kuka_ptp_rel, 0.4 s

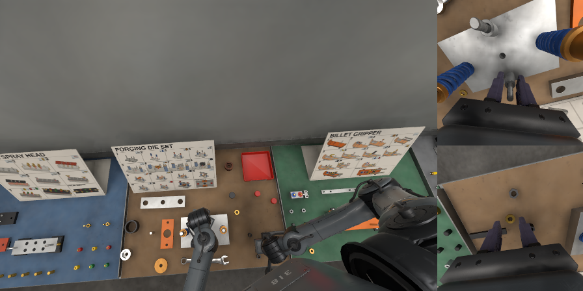R joints 1 42 -92 102 1 -60 115, 36 -153 42, 0 0 -100, 42 91 0, 38. L joints -15 -1 -39 84 33 -71 -48, 245 31 56, 0 0 -100, 81 58 0, 29. Torso joints 768. Base. Head -29 69. Camera 209 -27 996, 32 -17 -93, -48 -88 0

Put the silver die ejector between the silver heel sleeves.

L: PTP_REL {A1 0.72, A2 3.25, A3 -4.24, A4 6.02, A5 4.06, A6 -5.37, A7 0.05}
